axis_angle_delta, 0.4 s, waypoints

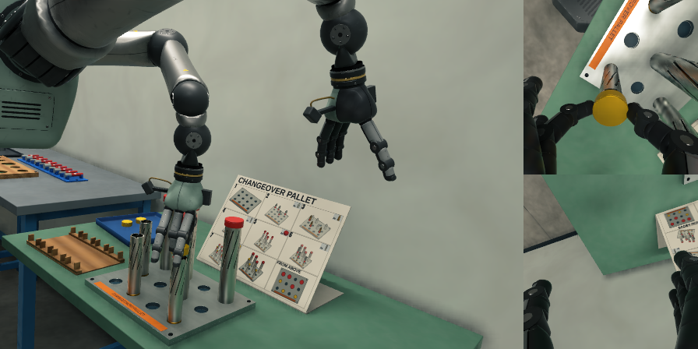R 563 -426 425, 35 0 -94, 1 100 0, 126, tips 0 -75 145, 23 74 147, 0 74 147, -23 74 147. L 353 -160 191, -2 1 -100, 71 70 0, 30, tips 0 24 144, 23 -78 145, 0 -23 145, -23 -78 145. Base. Camera -34 -964 524, 57 80 -18, 82 -56 12

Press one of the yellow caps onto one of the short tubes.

right position: -0.1 -0.1 0.0; index: 0.0 0.0 0.0; middle: 0.0 0.0 0.0
left position: -0.1 0.0 -1.5; rotation: -0.54 -0.82 -0.21 0.1; gripper: 1.5; thumb: 0.0 -2.8 -1.2; index: 0.0 0.0 0.0; middle: 0.0 4.1 -2.1; ring: 0.0 0.0 0.0
base: 0.0 0.0 0.0
